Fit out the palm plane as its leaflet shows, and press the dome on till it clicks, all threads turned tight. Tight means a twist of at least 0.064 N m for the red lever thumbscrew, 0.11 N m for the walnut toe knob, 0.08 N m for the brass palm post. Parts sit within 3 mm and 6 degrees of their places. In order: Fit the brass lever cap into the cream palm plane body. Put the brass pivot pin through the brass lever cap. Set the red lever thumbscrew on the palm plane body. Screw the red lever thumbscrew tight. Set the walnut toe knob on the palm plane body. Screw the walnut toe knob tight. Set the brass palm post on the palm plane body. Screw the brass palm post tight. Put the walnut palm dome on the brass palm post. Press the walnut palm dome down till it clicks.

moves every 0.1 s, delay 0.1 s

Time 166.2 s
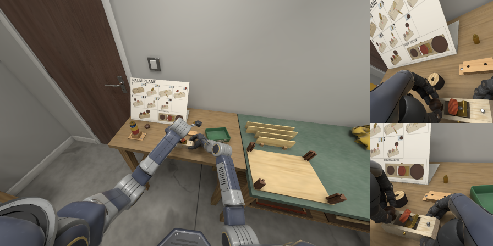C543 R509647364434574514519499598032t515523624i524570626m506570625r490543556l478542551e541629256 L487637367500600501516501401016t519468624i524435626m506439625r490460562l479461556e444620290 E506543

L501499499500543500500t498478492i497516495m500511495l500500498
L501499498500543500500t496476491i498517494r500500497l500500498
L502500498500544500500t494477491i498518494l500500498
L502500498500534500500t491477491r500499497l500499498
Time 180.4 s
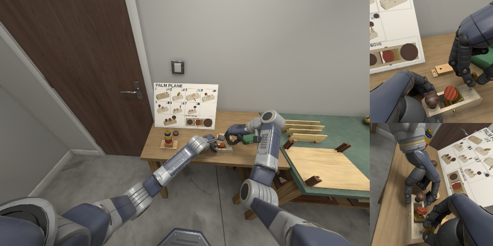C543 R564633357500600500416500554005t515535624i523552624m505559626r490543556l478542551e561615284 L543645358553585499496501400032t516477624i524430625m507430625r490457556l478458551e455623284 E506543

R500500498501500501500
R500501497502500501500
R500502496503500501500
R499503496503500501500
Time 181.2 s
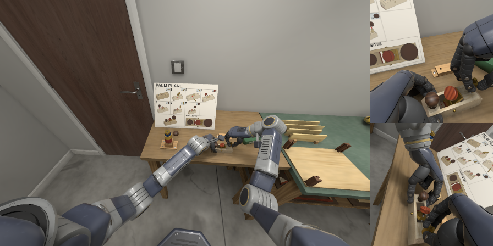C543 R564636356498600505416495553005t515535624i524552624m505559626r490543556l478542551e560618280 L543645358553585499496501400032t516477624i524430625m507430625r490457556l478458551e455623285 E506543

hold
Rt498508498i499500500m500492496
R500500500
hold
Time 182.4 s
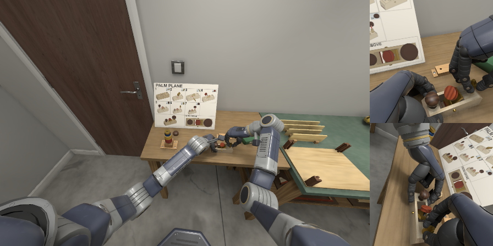C543 R564637357500600500417499556006t515535624i523553624m507559625r490543556l478542551e560617282 L544645358553585499497501400032t516477624i524430625m507430625r490457556l478458551e455623285 E506543

R500501499500543500500
R500501499500552500500
R500501499499555500500
R500501498499555500500
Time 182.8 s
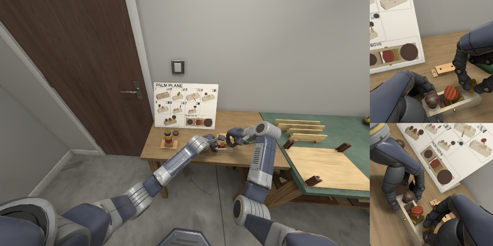C543 R564637357499600500475500597006t515535624i523553624m507559625r490543556l478542551e551624271 L544645358553585499496501400032t516477624i524430625m507430625r490457556l478458551e456623285 E506543

R501501498500554500500
R501501498500554500500
R501501498499554500500
R501501498499554500500
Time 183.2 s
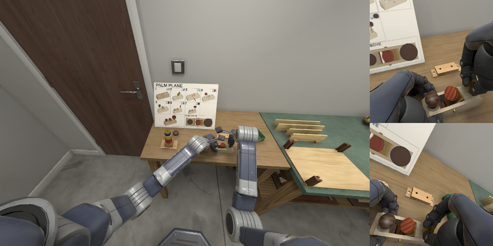C543 R564637357499600501563500578006t515535624i523553624m507559625r490543556l478542551e544625268 L544645358553585498496501400032t516477624i524430625m507430625r490457556l478458551e456623285 E506543

R500501498499551499500t500509497i500499500m499492496
R500501498499531499500t500503499m500497499
R500500498500507500500t500499500i500501500m500501500
R500500498500479500500t500498500i500502500m500502500
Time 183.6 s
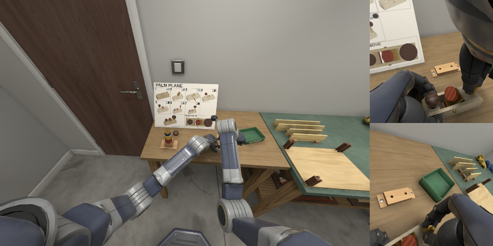C543 R564637357500600501586500551007t515534624i524553625m507560626r490543556l478542551e540622273 L544645358553585498496501400032t515477624i524430625m507430625r490457556l478458551e456623284 E506543

R500501498499456500500t500497500i500504500m500503500
R500500498500447500500t499497500i500504500m500503500
R500499499501445500500
R500499500501445500500t500499500
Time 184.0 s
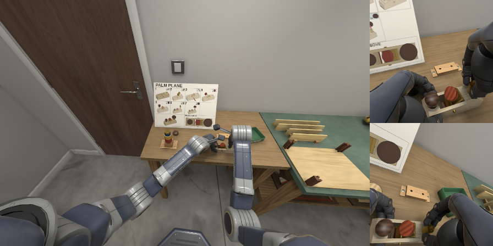C543 R564637356499600499531501595015t515531624i524558625m507564625r490543556l478542551e546626267 L544645358553585498496501400032t515477624i524430625m507430625r490457556l478458551e455623285 E506543

R499498500501445500500
R499498500502445500500e515490520
R500498500502445500500i500503500m500499500r500499501l500499501
R499497500502445501500r500498504l500499504
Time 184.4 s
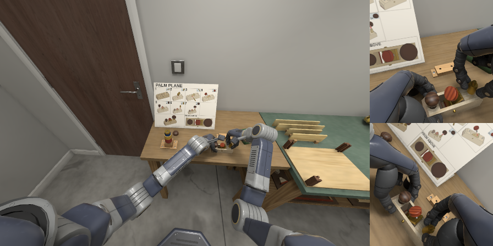C543 R564638356500600499452501588015t515531624i524559625m507564626r490543556l478541551e553622274 L544645358553585498496501400032t515477624i524430625m507430625r490457556l478458551e455623285 E506543

R500497500501449501500t500504500i500499501m500495500r500498510l501498509
R500497500501469501500t500505500m500495500
R500497500501493501500t500501500i500501500m500499500
R499498499501521500500t500504499i499500499m499499499r500500501l500500501
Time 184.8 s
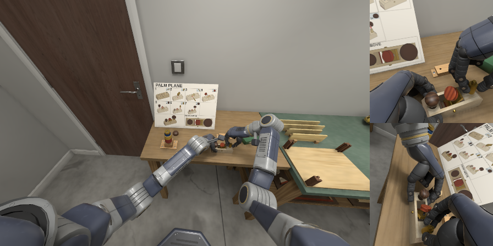C543 R564637356499600500417499556012t515533625i524559626m507560626r490541566l479539560e559617282 L543645358553585498496500400032t515477624i524430625m507430625r490457556l478458551e455623284 E506543

R498499499500543500500t501509497i499498499m499497498r500500497l500500497
R498499499500552500500t501512496i499496498m499495497
R499499500500554500500r500500497l501500497
R499499500500554500500t502510497i500495499m500494498r500500497l501501498
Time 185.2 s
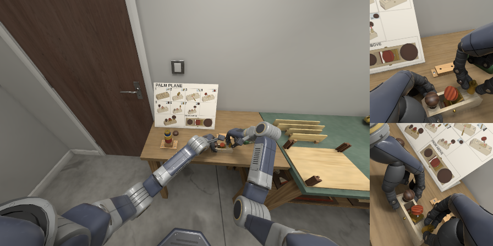C543 R564637356499600499476500597008t515536623i523558624m506560624r490541563l479539557e551625270 L543645358553585499496501400032t515477624i524430625m507430625r490457556l478458551e455623285 E506543

R499498500500554500500l501501498
R499499500500554500500i499495499r500500497l500500498
R499499500500554499500t501510497i499495498r500500497l500500498
R499499500500554499500m500494498l500500498
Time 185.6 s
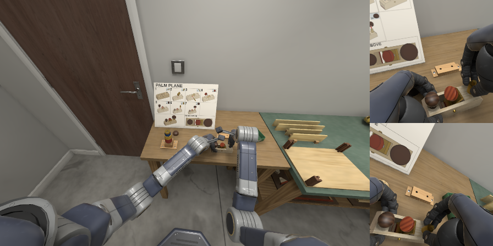C543 R564637357499600500555501584008t515536624i524558625m506559625r490541559l479540554e544625268 L544645358553585499496501400032t515477624i524430625m507430625r490457556l478458551e455623285 E506543

R500499499500550499500r500501497l500501498e479486521
R500498499500531499500
R500498499500511500500
Rt501511497r499501499l500501499
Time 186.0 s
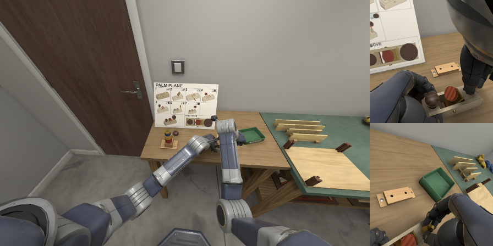C543 R564637356500600500587500549008t515535624i524557625m506559625r490541557l479541552e539622273 L544645358553585498496500400032t515477624i524430625m507430625r490457556l478458551e456623284 E506543

Lt504467488m498516494
hold
hold
Rt500505498i499498499m500497498
R500499499500496500500t500499500i500499500m500499500
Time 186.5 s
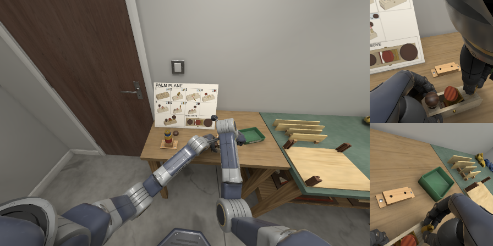C543 R564637357499600500587500549008t515535624i524558625m506559625r490542556l478542551e538622273 L544645358553585498496501400032t515477624i524430625m506430625r490457556l478458551e455623285 E506543

R500499499500477500500t500498500i500501500m500502500
R500499499500457500500t500498500i500503500m500503500
R499499498501448500500t500498500
R499499498501446500500
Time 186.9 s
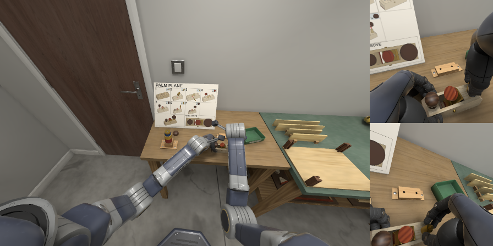C543 R564637357499600500550501587014t515532624i524560625m506562625r490542556l478542551e544625267 L544645358553585499496501400032t515477624i524430625m506430625r490457556l478458551e455623285 E506543

R500500499501445500500
R500500500501445500500
R499499500501446500500m500501500r500500503l501498502
R499499499501446500500i500501500r500499504l500499503
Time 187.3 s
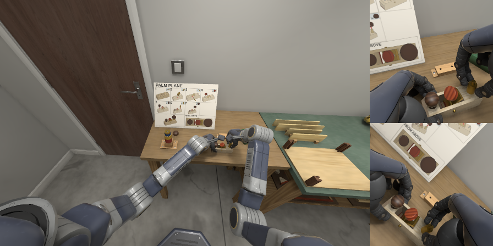C543 R564637357500600500470500595015t515532624i524561625m506562625r490542557l478541552e551624271 L543645358553585499496501400032t515477624i524430625m506430625r490457556l478458551e455623285 E506543

R499499499501445500500t500499500l501497504
R499499499500449501500t500504500i500498500m500496500r500499507l500499506
R499499499500470501500m500495500l501499505
R499498500500496500500i500497500
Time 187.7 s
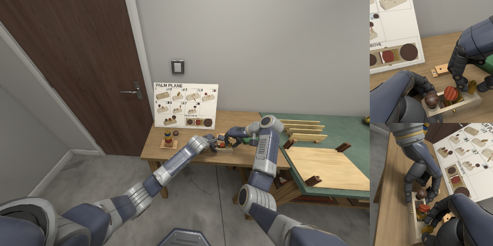C543 R564637357500600500417500556012t515533624i524560625m506560625r490540564l478539558e560617282 L543645358553585499496501400032t516477624i524430625m506430625r490457556l478458551e455623284 E506543

R499499499500523500500t500502499i500501500m500500499 L499502499
R499500499500544500500t500507497i499499499m500498498r500500499l500501499
R499500499500552500500t501511496i499497499m500495497r500500497l501500497e475518472
R499499499500554500500
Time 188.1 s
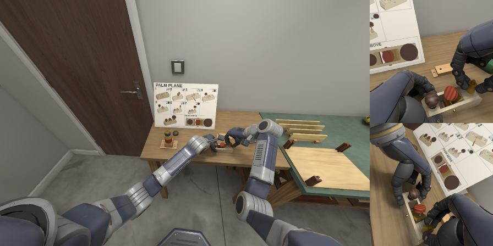C543 R564637357500600500458500591009t515536623i523559624m507561625r490541564l479539558e553623273 L543645358553585499496501400032t516477624i524430625m506430625r490457556l478458551e455623285 E506543

R499499500500554500500r500500497l501500497
R499499500500554500500i499496499m499493498r500500497
R499499499500554500500l500500498
R499499499500554500500r500500497l500500498
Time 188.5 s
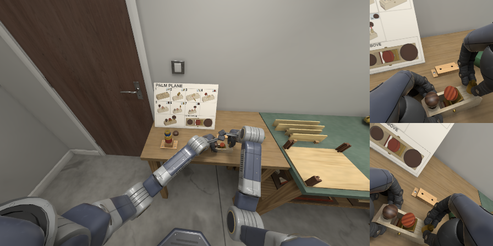C543 R564637357499600500538501592008t516536623i523559625m506560625r490540561l479539555e545626267 L544645358553585499496501400032t516477624i524430625m506430625r490457556l478458551e455623285 E506543

R500499500500554499500l500501498
R500499499500550499500t501507498i500497499m500496498l500500499
R500498499500531499500t500503500i500499500m500499500r500500501
R500499499500507500500t500499500i500501500m500501500l500500501
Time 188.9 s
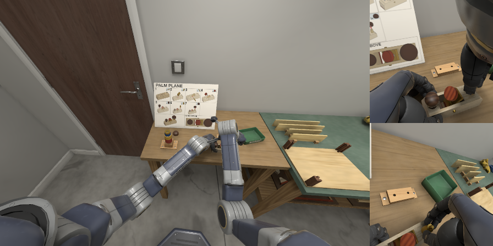C543 R564637357500600500587500548009t516535624i523559625m506560625r490540559l478539553e539622273 L544645358553585498496501400032t515477624i524430625m506430625r490457556l478458551e456623284 E506543

R500499499500479500500t500499500i500502500m500502500l500500501
R500499499499457500500
R500499499500448500500
R500499499501446500500
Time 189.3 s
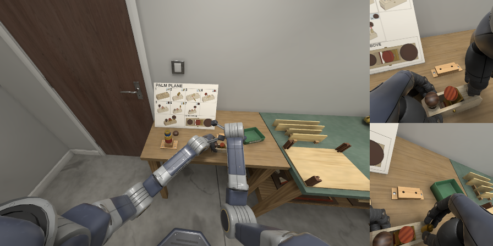C543 R564637357500600499552501586012t516534624i523561625m506562625r490540560l478539554e544625268 L544645358553585499496501400032t515477624i524430625m506430625r490457556l478458551e455623285 E506543

R500500499501445500500
R500499499501445501500 Lt503467489
R500499500501446501500
R500499500501446500500
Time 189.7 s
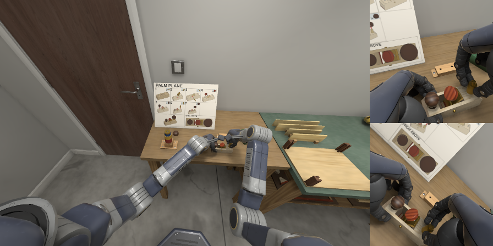C543 R564637357500600499472501596012t516534624i523561625m506562625r490540560l478539554e551624271 L544645359553585499496501400032t515477624i524430625m506430625r490457556l478458551e455623285 E506543

R500499500501446500500
R500498500500449501500t499498501i500498501m500496500r500500506l501500505
R500498499500468501500t499502499i500501500m500499499
R499499499501493501500t500507498i500498499m500497498r500500502l501500502
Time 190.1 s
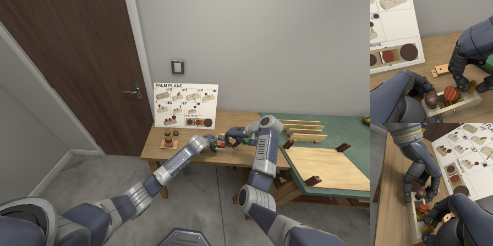C543 R564637357500600500418500557012t516533624i523560625m506560625r490540565l479539558e560617281 L543645358553585499496501400032t515477624i524430625m506430625r490457556l478458551e455623285 E506543

R499500499500521500500t500512497i499496498m500495498r500500497l500500497e487510489
R499499499500543500500t500508498i500497499m500496499r500500497l501500497
R498499499500552500500t501508498i500497500m500495499r500500497l501500498
R499499500500554500500t501509498m500494498r500500497l501501498
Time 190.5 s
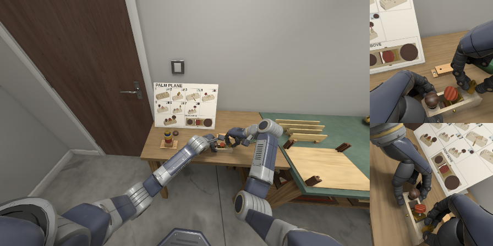C543 R564637357500600500458500591009t515536624i524558624m506561625r490540562l479539556e553623273 L543645358553585499496501400032t515477624i524430625m506430625r490457556l478458551e455623285 E506543

R499499500500555500500t502510497i499496499m500493497l500500498
R499499499500555500500r500500497l500500498
R499500499500554500500t501511497m499492497r500501497l500500498
R500500499500554499500i499496499
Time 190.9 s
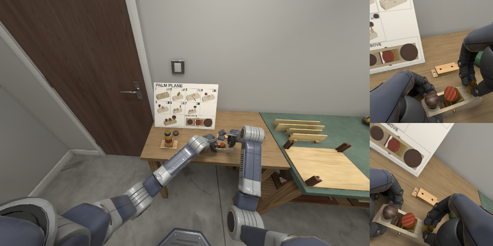C543 R564637357499600499538501592008t516536624i523558625m507560625r490540559l479540553e545626267 L544645358553585499496501400032t515477624i524430625m506430625r490457556l478458551e455623285 E506543

R500499499500554499500l500501498
R500499499500550499500
R500499499500531499500i499495498r499501499l500501499
R500499499500511500500
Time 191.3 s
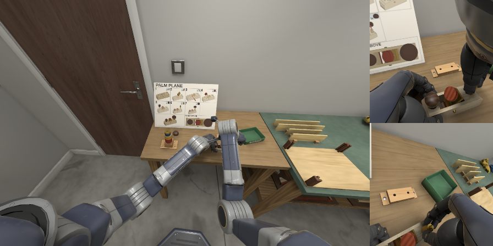C543 R564637357500600500588500547008t516536624i523558625m506560625r490541557l478541551e539621273 L544645358553585498496501400032t515477624i524431625m506430625r490457556l478458551e456623285 E506543

R501499499500502500500t500508498i499496499m500494498r500501499l500501500
Rt500509497r500502499
Rt500508497m500495498r500501499
Rt500503499i500499499m500498499r499500500
R500500499500496500500t500499500i500501500m500501500r500499501l500499500
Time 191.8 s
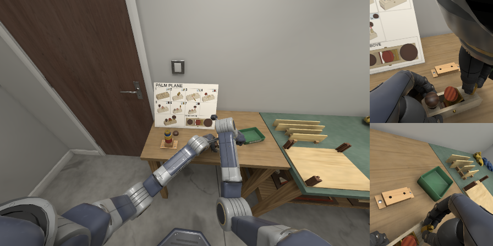C543 R564637357500600500588500547009t516535624i523558625m506560625r490543556l478542551e539621274 L544645358553585498496501400032t515477624i524430625m506430625r490457556l478458551e456623285 E506543

R500500499500477500500t500498500i500502500m500503500
R500500499500456500500t500498500i500503500m500503500
R500499498500447500500
R500499499501446500500
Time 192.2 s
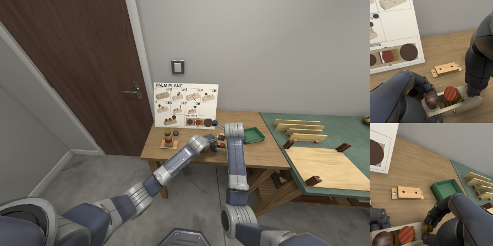C543 R564637357500600499551501586014t516533624i523561625m506563625r490542557l478541551e544625268 L544645358553585498496501400032t515477624i524430625m506430625r490457556l478458551e455623285 E506543

R499499500501446501500t500498500r500499502l501500501
R499499500501446501500t499498500r500499504l501499503
R500498500501446500500
R500498500501446500500i500501500l500499506e517485527
